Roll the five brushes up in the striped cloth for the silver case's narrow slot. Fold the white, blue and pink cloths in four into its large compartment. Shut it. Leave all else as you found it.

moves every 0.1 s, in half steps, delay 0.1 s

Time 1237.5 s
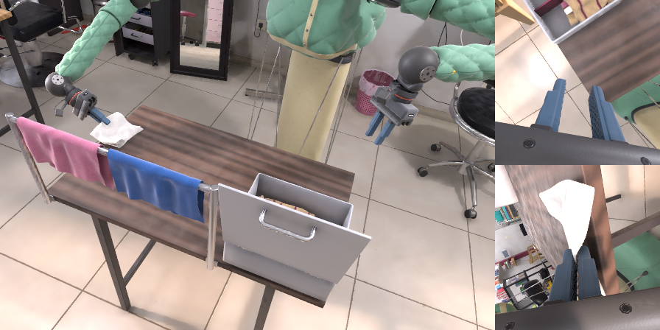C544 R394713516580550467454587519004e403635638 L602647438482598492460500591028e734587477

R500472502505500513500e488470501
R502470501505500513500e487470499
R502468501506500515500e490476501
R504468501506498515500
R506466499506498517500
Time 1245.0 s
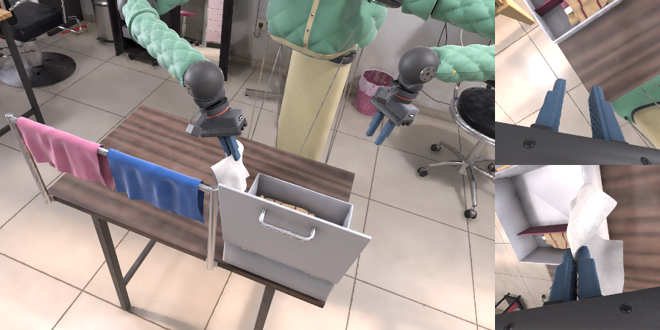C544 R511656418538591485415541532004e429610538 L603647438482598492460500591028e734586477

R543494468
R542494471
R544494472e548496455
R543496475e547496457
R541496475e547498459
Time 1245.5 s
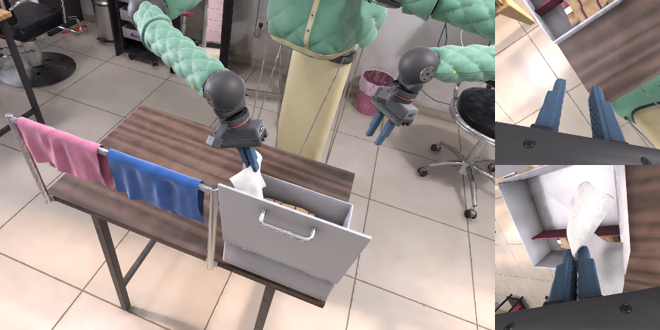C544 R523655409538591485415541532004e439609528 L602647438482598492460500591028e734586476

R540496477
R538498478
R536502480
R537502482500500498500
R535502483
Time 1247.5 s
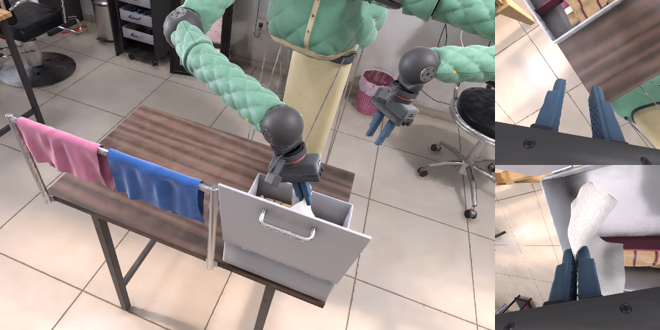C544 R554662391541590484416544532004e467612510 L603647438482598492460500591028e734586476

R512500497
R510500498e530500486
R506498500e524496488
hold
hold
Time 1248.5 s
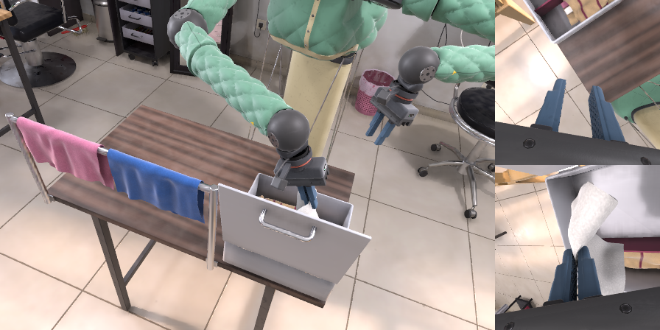C544 R557663389541590484416544531004e470612508 L602647438482598492460500591028e734586476

hold
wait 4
R504502501
R510512499500500498500
R518522497499500496500
R521528495
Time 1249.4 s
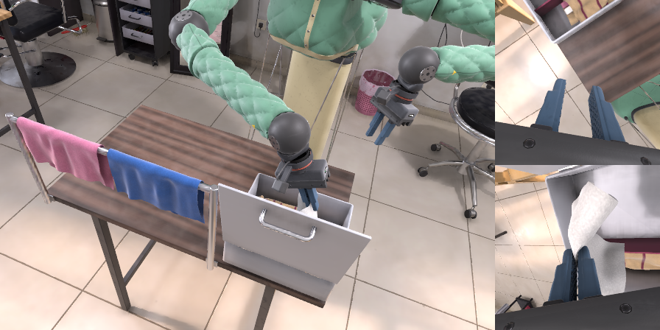C544 R559665389542589484416545532004e471613508 L603647438482598492460500591028e734586476

R525530494497500497500
R525534494497500497500
R525534494497500497500
R523534494497500497500
R523534494499500496500
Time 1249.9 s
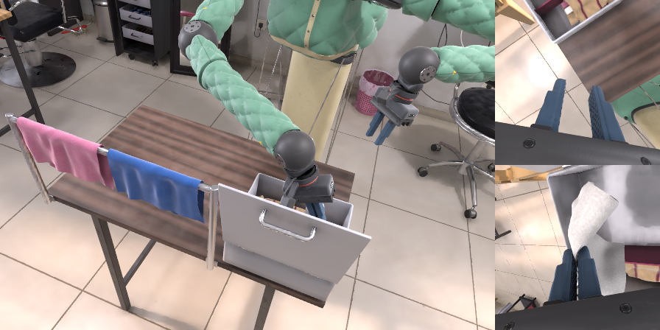C544 R565673386544588483418547531004e478619507 L603647438482598492460500591028e734586476

R525534494499502494500e549520490
R525534494
R521534495497500497500
R520530497497500497500
R516526496497500497500
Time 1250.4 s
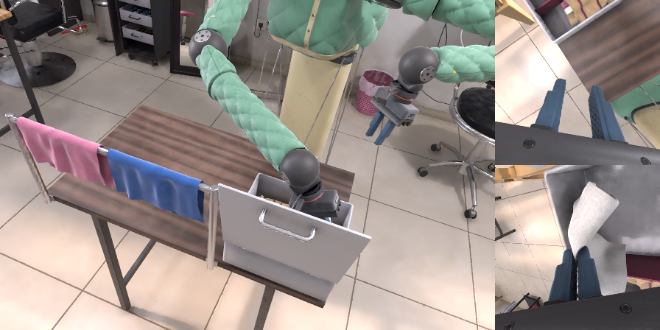C544 R572684384548586482420551530004e485625506 L603647438482598492460500591028e734586476

R510516499
R506510500500500498500
R499508504500500498500
R489508507497500497500
R480512511497500497500
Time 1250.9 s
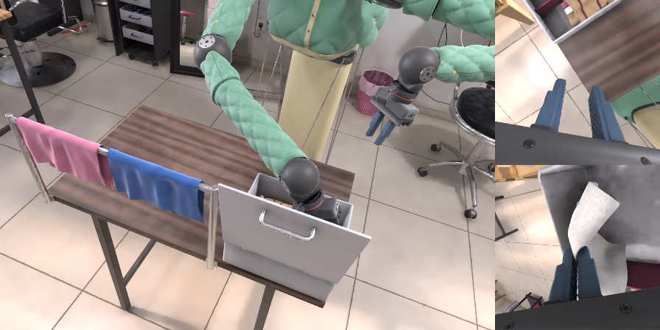C544 R573689383550585481421553530004e489628507 L603647438482598492460500591028e733586476

R472516513499500496500
R470518514499500494500
R470520514499500494500
R471522516e498516507
R471520516500500498500e498512507
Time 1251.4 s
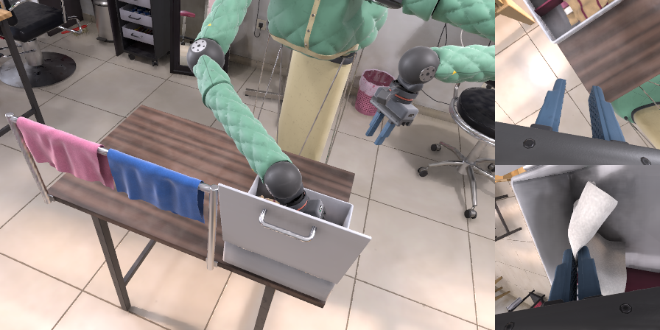C544 R566695386553582480423557529004e483634511 L602647438482598492460500591028e733586476

R470520514
R470520514
R472520513
R476516512
R484512510
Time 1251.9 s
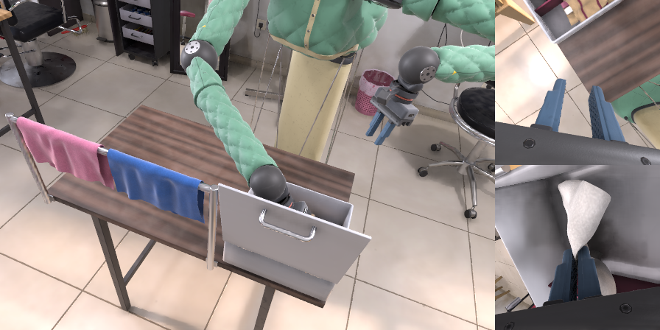C544 R559701389554582480424558529004e478637515 L602647438482598492460500591028e734586476

R487508507
hold
hold
hold
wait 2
R493502506
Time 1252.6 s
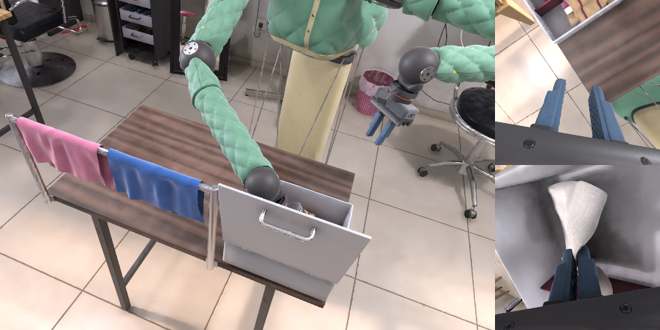C544 R557703389554582480423557529004e477639516 L603647438482598492460500591028e734586476

R486510510
R482518511
R480522511
R482526509
R482528509
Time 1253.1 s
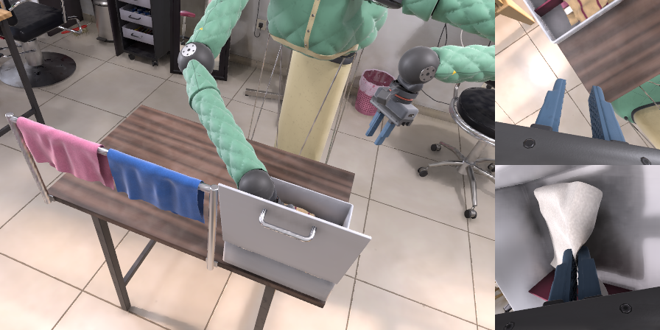C544 R553708391554582480423558529004e475641518 L602647438482598492460500591028e734586476

R485528508e518510497
R487526507e518506497
R491520506
R493514506
hold
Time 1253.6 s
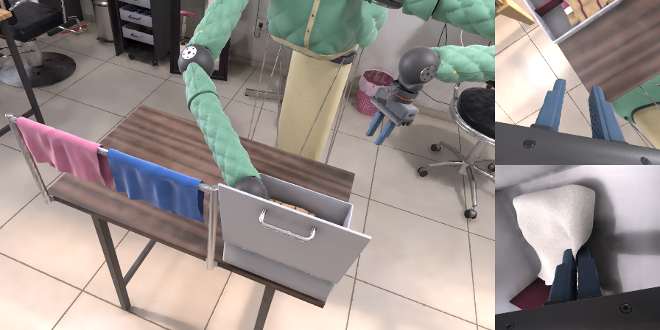C544 R550716392554582480424558529004e475644520 L603647438482598492460500591028e734586476

R499498502
hold
hold
hold
hold
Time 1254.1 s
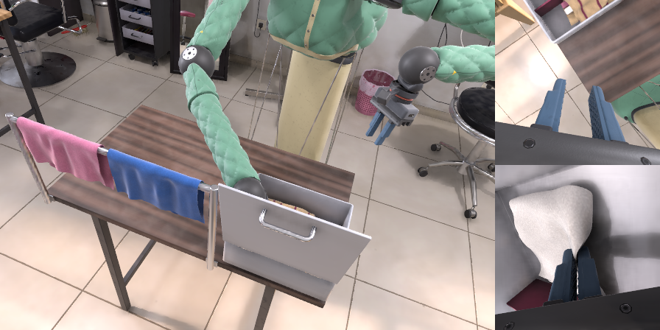C544 R550716392554582480424558529004e475645520 L602647438482598492460500591028e734586476

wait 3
R499496504498500500514
hold
hold
R500496502
hold
hold
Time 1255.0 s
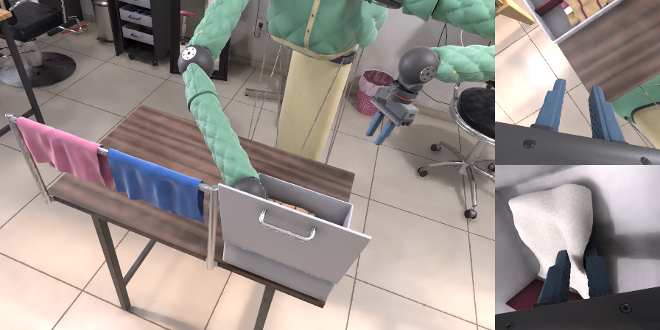C544 R549716392554582479423558529018e475645520 L602647438482598492460500591028e734586476

hold
R491486506
R482476511
R472464513
R472456513500500502500
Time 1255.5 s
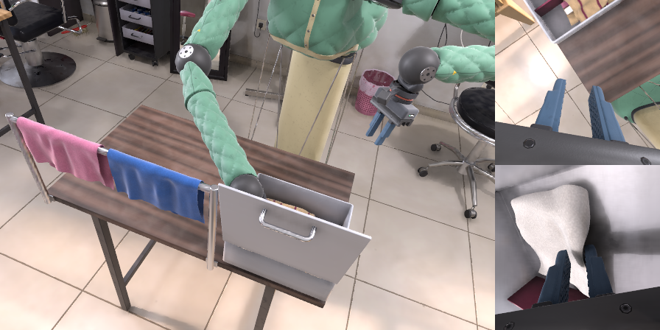C544 R547714393554582479423558529018e473644521 L602647438482598492460500591028e734586476

R474448513503500503500
R480442511503500505500
R480438511502500508500e484462486
R480436511502500510500e484456486
R482440511504500509500e491456482
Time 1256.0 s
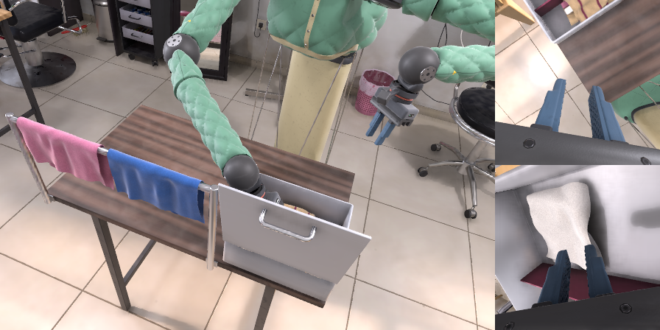C544 R541701395550584480421554530018e463637522 L603647438482598492460500591028e734586476

R480440511505500511500
R481438513505500513500
R483440515505498513500
R487446514505498511500
R488454511504500509500
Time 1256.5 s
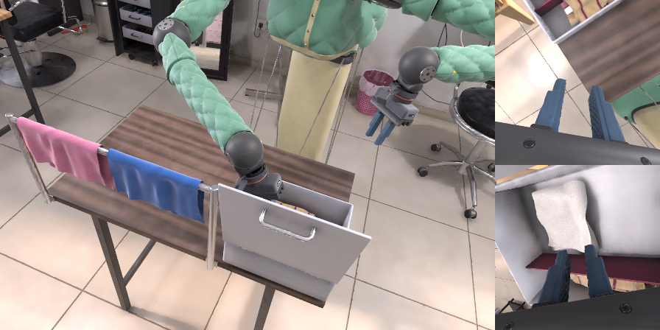C544 R536685398540590484415543532018e457625520 L602647438482598492460500591028e734586476

R490464511504500507500
R494474508501500506500
R497486505501500504500
hold
R499496502
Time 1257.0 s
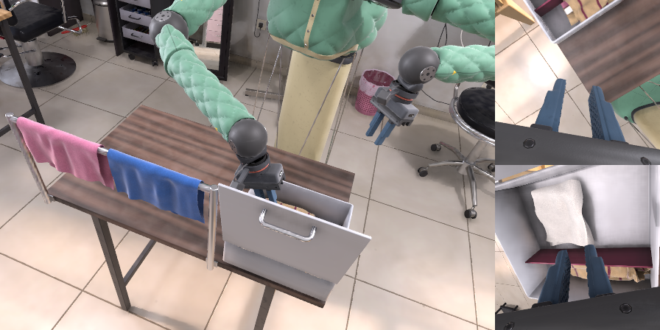C544 R534679399535593486413537533018e455619519 L602647438482598492460500591028e734586476

hold
hold
hold
R490472509498500509532e503476489
R479446514496502517500e491450490
R468420519494502524500e482432492
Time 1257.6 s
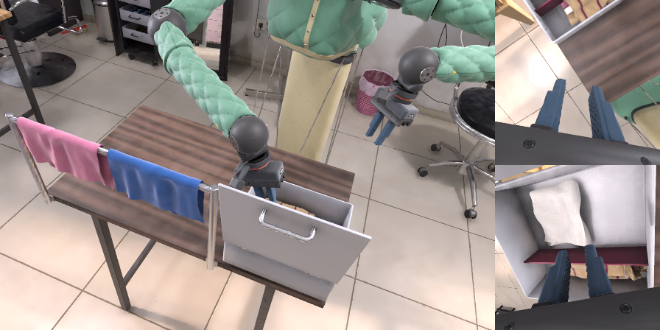C544 R533675400531594485412534533019e454617519 L602647438482598492460500591028e734586476

R461410526493502531500e480420493
R458402529492502533500e477414498
R454406530491504531500e478418502
R454410530491504529500
R456416530490504527500
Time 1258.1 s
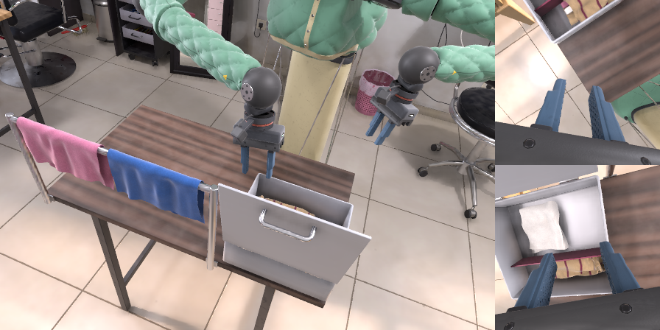C544 R523655406507597478407514533050e444595520 L603647438482598492460500591028e734586476

R463432526493504522500
R474454521496504516500
R485474514
R496490507499500502500
hold
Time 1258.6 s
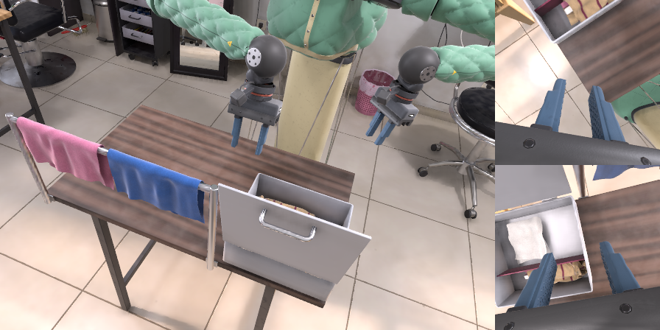C544 R515640411490596473407500536050e439582524 L603647438482598492460500591028e734586476

hold
R491492504499496502497 L490492501498502500514
R481488507497492505500 L476488496494504500500
R471486509496488507500e493488506 L465486492490506501500
R466486511494486510497e486484512 L456484491488508501500
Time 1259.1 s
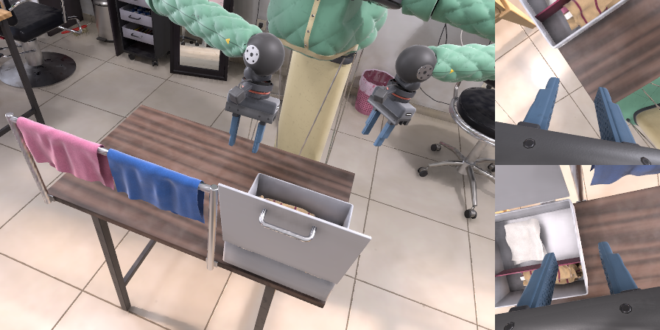C544 R513639411488595471405498532047e438581525 L599646437482598490461503592042e732585474

R458484513495482512500 L449482488486510502500
R456484513493480512500 L442480484484512500500
R450478513491478515500 L435478481482514501500
R446478514492476517500 L429478481482514501500e434454436
R444480514492474518500 L423480481480514501500e431454433
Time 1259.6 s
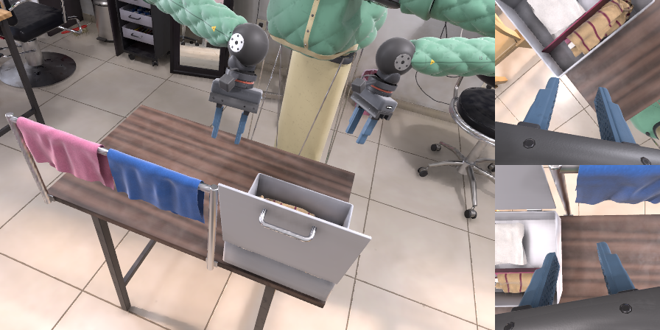C544 R501635414483591462402488515044e430576532 L585642432480595478471515594042e722578462

R446484514490472519497 L422480479478514502500e426456436
R446484514490472517500 L423488481477514500500
R446486514490474517500 L423488482477514498500
R450490513492474517500 L421488483477512498500
R451492510492474518500e478490528 L417488484476510496500e398460439
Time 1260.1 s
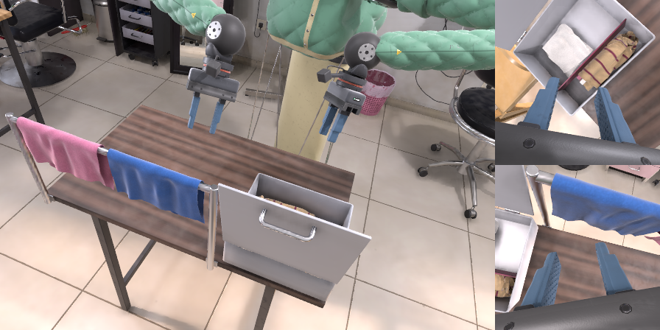C544 R486632416480584450404473492041e421572542 L564639426477590462483534592042e703567445

R451492510491476523500 L416488484476510496500e392460443
R449494511492478525500 L416488484474512496500e392468449
R450496513494480524500 L420490485474510496500e400474455
R453498512494480526500 L418488486476510496500e395478459
R453498512492480527500 L417488484476512496500e398480464
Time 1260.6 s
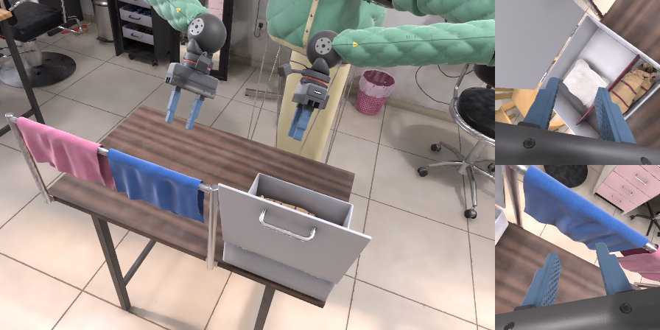C544 R473631418475576440415453475041e414567552 L542637421476581446494554584042e678558432

R453498512492480527500 L419490483477512498500e399484470
R453502512494480526500 L421492483477510498500
R455502509494480524500 L423490481474510496500
R457504509494480524500 L426490476474512496500
R458504507492480527500 L429492473476512496500e414492487
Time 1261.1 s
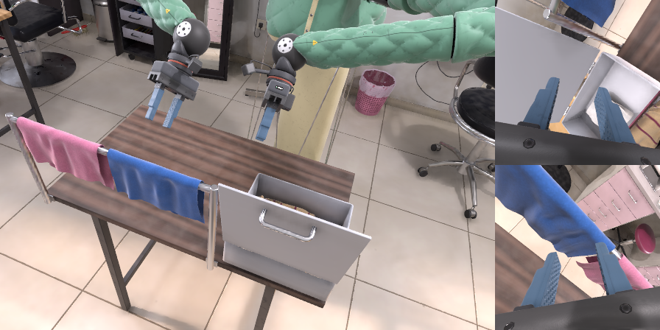C544 R462632420470567432433435466041e409565560 L523635415473570434503569572042e653553425

R462506504492480525500 L435494471479508497500
R462506504494480524500 L436498469479506497500
R463506501494480524500e494506510 L438506466479506497500
R468506498494484524500 L444512467481504499500
R469510491493486522500 L452516467483504498500e431514495
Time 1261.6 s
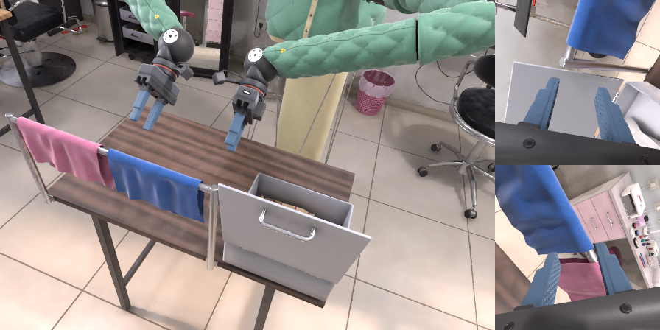C544 R452635420470555422456420460041e406566566 L505635406470556423510582556042e634552422

R472516487495488520500 L457518470485504498500
R473520484496492517500 L462516473487504499500
R475520482496494517500 L467516475487502499500
R479518483496494516500 L474514480489502499500
R481514484497494513500e509518479 L479510483491502498500
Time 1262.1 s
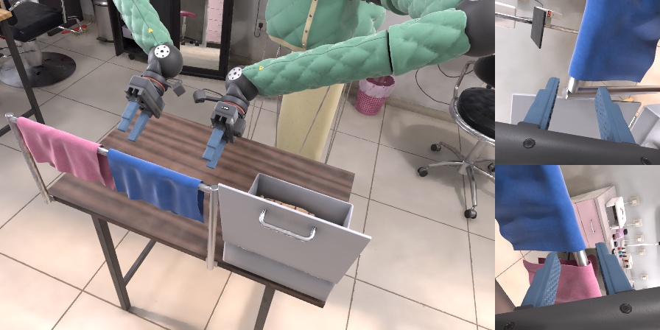C544 R443640415468546417478411460041e406569566 L493641397469546417514589544042e621556421

R487512489498496509500e509518479 L482508486494502500500
R492506492498496507500e508518482 L485504491496502499500
R495504497e505516488 L493502496
Re507512486 L498498500498500500500
R501498504
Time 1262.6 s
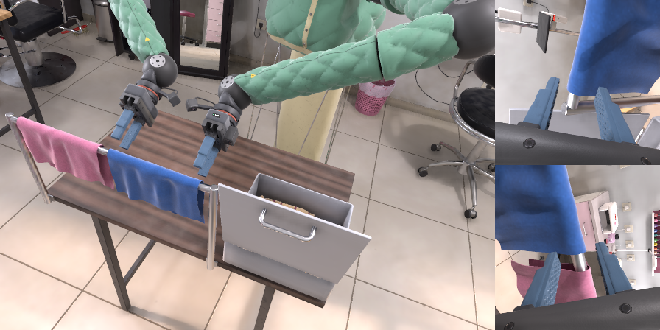C544 R440643412468542415485409461041e406572565 L489644393468543415515590540042e616557421

hold
R500500502 L500500502
R497504488 L496502491
R494510475 L492508477
R493514471 L491512471e489536497
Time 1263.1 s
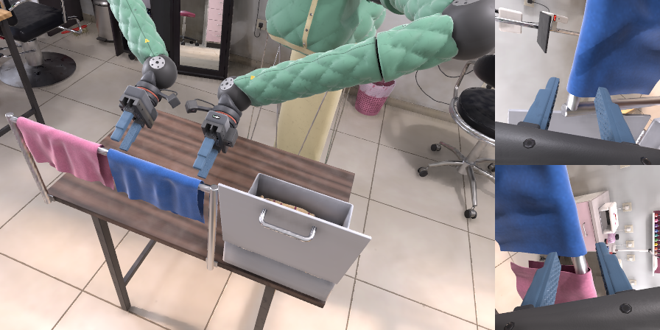C544 R440644410468542415485409461041e407572564 L489644392468542415515591540042e616558421

R493512473 L491510473e499550494
R496506484 L496504484e495544495
hold
hold
hold
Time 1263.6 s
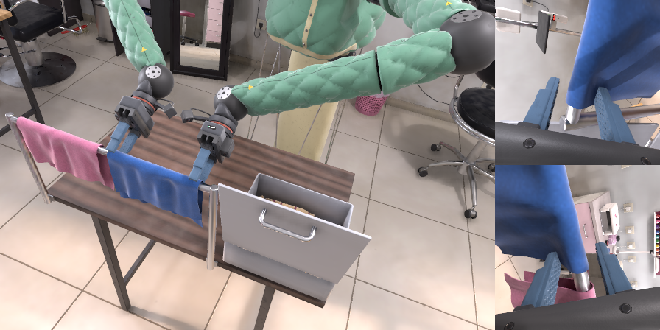C544 R439647405468542415485409461041e409574560 L487646387468542415515591540042e617564420

hold
L499498502
hold
R500498502 L499498502
R500498502
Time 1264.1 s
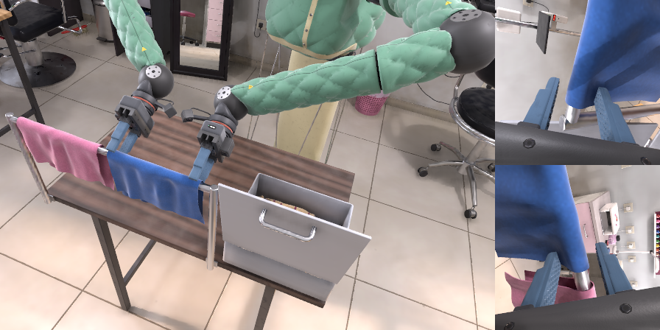C544 R439647405468542415485409461041e409575560 L487646387468542415515591540042e617564420

hold
hold
hold
hold
hold
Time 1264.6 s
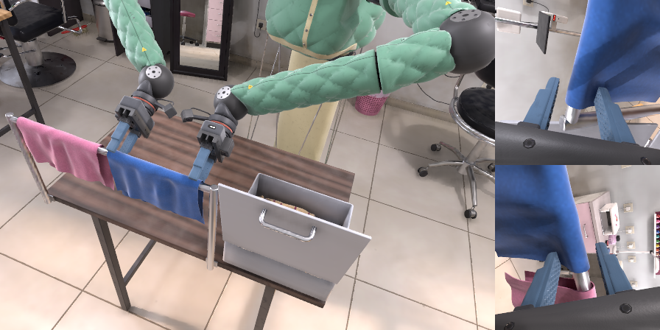C544 R439647405468542415485409461041e409575560 L487646387468542415515591540042e617564420

hold
R501496504500500500497 L499496504500500500497
hold
hold
R499498502500500500497 L500496502500500500497
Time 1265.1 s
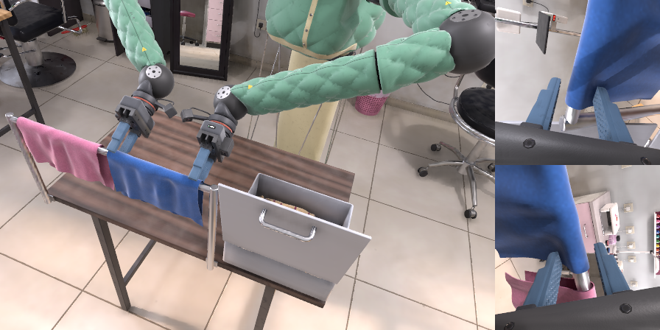C544 R439647405468542415485409461038e409575560 L487646387468542415515591540039e617564420

hold
R500496502500500500497 L500496502500500500497
R501496504
R501496504498500500497 L499496504500500500497
hold
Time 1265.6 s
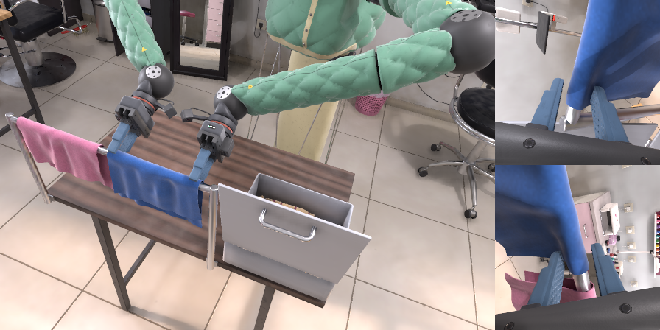C544 R439647405468542415485409461029e409575559 L487646387468543415515591540030e617564420

R499498504500500500497 L501498504500500500497
R499496502 L500498502
R500496502500500500497 L500496502498500500497
hold
R500494502500500500497 L499496504500500500497
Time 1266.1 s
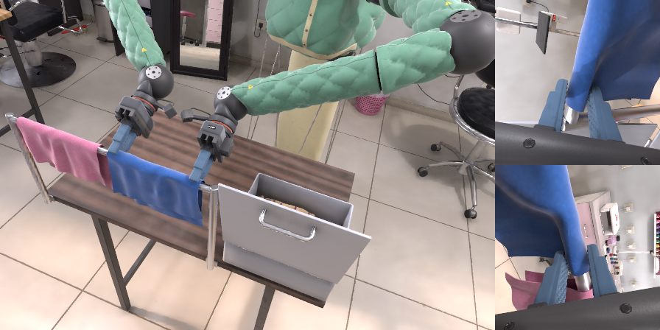C544 R439647405468542415485409461023e409575560 L487647387468542415515591540024e617564420

hold
R499494502498500500497 L500494502500500500497
L500494502
hold
hold
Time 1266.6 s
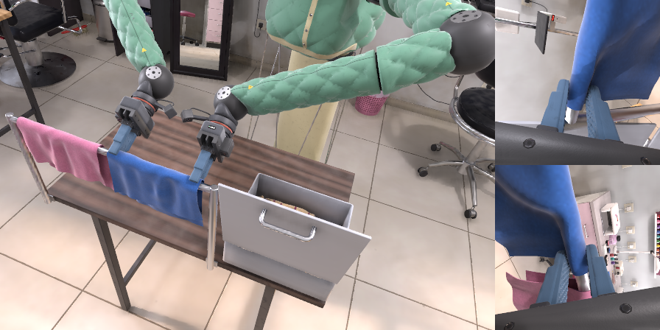C544 R439647405468542415485409461021e409575560 L487647387468543416515590540021e617564420

hold
hold
hold
hold
hold
